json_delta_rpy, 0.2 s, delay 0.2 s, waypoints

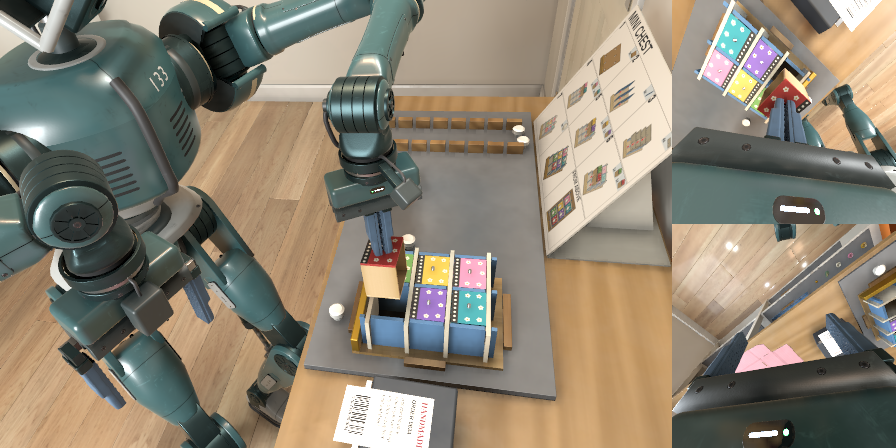R 373 -195 257, 0 0 -100, 0 100 0, 110. L 446 104 191, 8 -3 -100, -63 -78 -3, 3. Base. Camera 749 -303 706, -50 54 -68, 79 60 -11

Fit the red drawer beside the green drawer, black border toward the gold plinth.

{"right": {"position": {"x": 0.2, "y": 0.6, "z": 0.0}}, "left": {"position": {"x": 5.1, "y": -4.7, "z": -19.3}, "rotation": {"roll": -0.1, "pitch": -0.4, "yaw": 3.8}, "grip": 0.00}, "base": {"forward": 0.2, "left": -0.2, "turn_left": 0.0}}
